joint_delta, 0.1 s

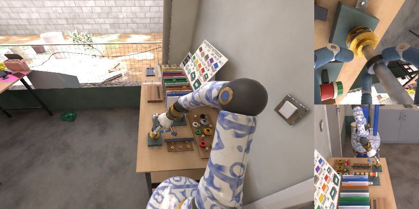R joints 25 29 31 115 26 38 -104, 479 128 103, 4 50 -86, 7 86 50, 46, tips 0 -30 132, 29 17 133, -26 15 132. Torso joints 504. Base. Camera 22 147 734, 74 -4 -68, -5 -100 0

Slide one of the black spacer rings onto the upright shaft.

R487536484504510460472485t500500499i489497497m501500500 B500500500
